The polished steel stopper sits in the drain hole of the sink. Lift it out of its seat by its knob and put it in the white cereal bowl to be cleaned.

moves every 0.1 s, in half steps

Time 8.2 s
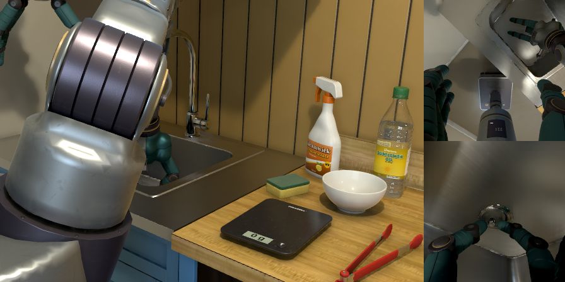C517 R459662641502595531400503498022t500468732i537664707m500519735r463664706e476500536 L397552590500600500599500511202t500620732i537383734m500383734r463383734e370437485

Rm500494500
Rm500493499
Rm500492499
Rm500492499
hold
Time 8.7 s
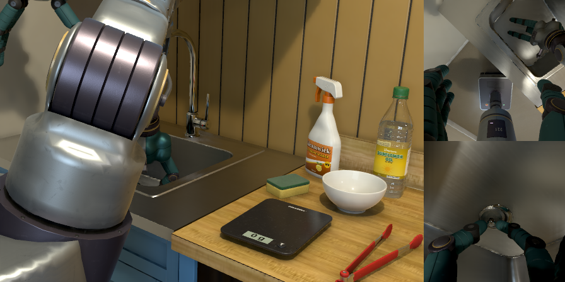C517 R459662641502595531400503498019t500468732i537664707m500516736r463664706e476500536 L397552590500600500599500511202t500620732i537383734m500383734r463383734e370437485

Rt500505499i500499500m500492497r500499500
Rt500514495i500495504m500479490r500495504
Rt500523491i500490508m500467482r500490508
R504500497t500524490i500490508m500464480r500490508
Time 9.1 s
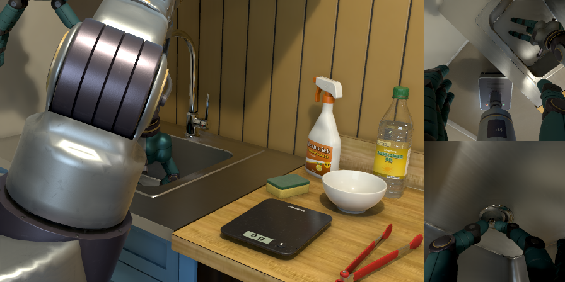C517 R459662641502595531400503498013t500471731i537659710m500512734r463659710e476500536 L398552590500600500599500511202t500620732i537383734m500383734r463383734e370437485

R503492495i500490508r500490508
R503482495i500490507r500490507
R499466497i500489507m500467482r500489507
R497452494i500489507r500489507
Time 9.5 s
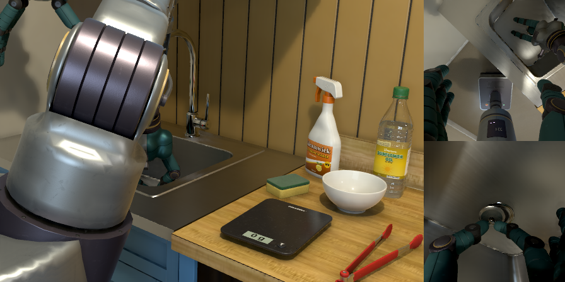C517 R460658641503595532400503498010t500472731i537644721m500510733r463644721e476498535 L398552590500600500599500511202t500620732i537383734m500383734r463383734e370437485

R496442486i500489507r500489507
R497438485i500489506r500489506
R499448486i500489506r500489506 L499496497
R498460487i500490505r500490505
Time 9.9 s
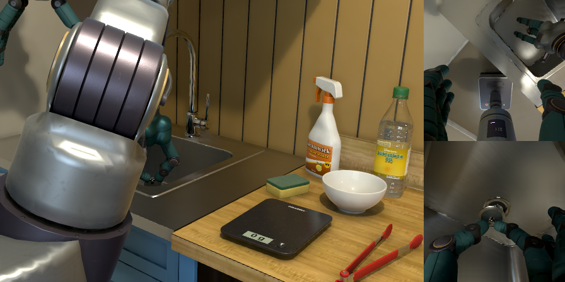C517 R459647638503595532400503498010t500472731i537631729m500510733r463631729e476487532 L398552590500600500599500511202t500620732i537383734m500383734r463383734e370437485

R499478490i500492504r500492504
hold
R500496500
hold
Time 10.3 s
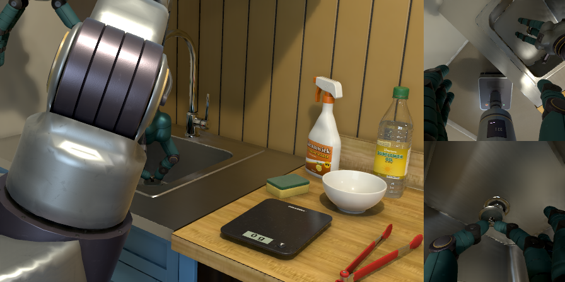C517 R459645638503595531400504498010t500472731i537625732m500510733r463625732e477485531 L398552590500600500599500511202t500620732i537383734m500383734r463383734e370437485

R500492496
R507482490
R516466484502502501500e503476490
R529448472505506503500e511454479
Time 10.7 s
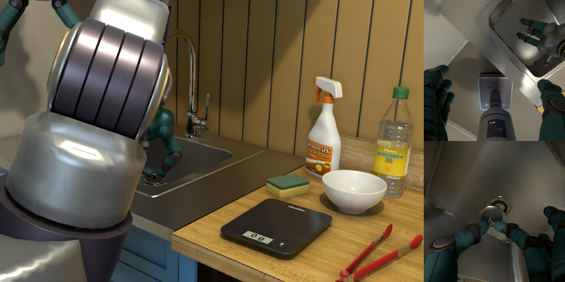C517 R462641636502595532400503499010t500472731i537625732m500510733r463625732e477481529 L398552591500600500599500511202t500620732i537383734m500383734r463383734e370437485

R539436462505506503500e523442469
R550428454504506502500
R555424453503508504500
R562426449503508504500
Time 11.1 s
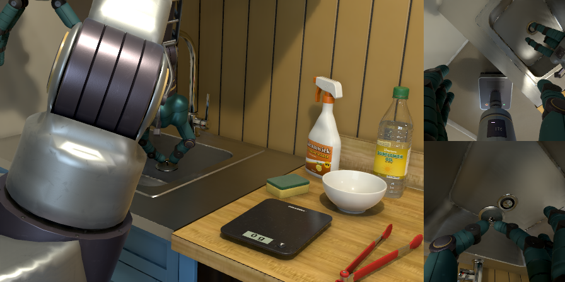C517 R472628628502593537400500505010t500472731i537625732m500510733r463625732e483465519 L398552590500600500599500511202t500620732i537383734m500383734r463383734e370437485

R566430445501506503500
R567434443500506500500
R570436442500506500500
R571442441499504502500
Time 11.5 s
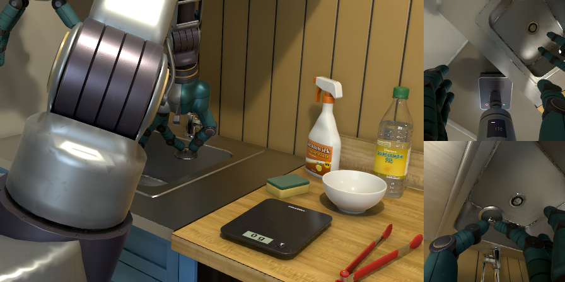C517 R489612615502592540400498509010t500472731i537625732m500510733r463625732e492450506 L398552590500600500599500511202t500620732i537383734m500383734r463383734e370437485

R575446441499504502500
R576452439499504502500
R576456439
R580460437498502499500t500523491m500467483
